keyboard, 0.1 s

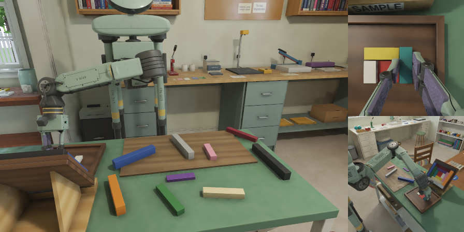R -430 405 632, 3 92 -38, -100 0 -9, 24. Camera 450, 0 37 93, 100 1 0

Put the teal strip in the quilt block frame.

> d1 f2 x6
